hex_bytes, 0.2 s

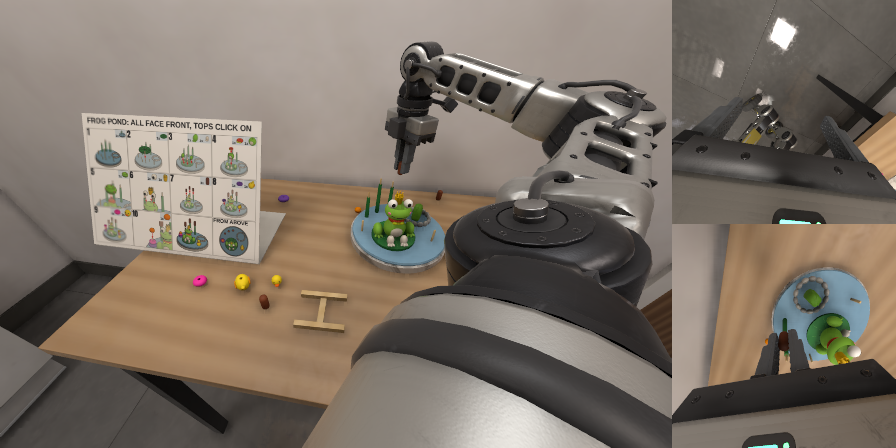R 160 257 534, 0 100 1, 45 1 -89, 14. L -458 277 -129, 0 100 0, -13 0 99, 110. Base. Head -53 39. Camera 410, 0 63 77, 100 0 0

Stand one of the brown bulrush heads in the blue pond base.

7627E983C80D80F779F07800800800800800800000800800800800800
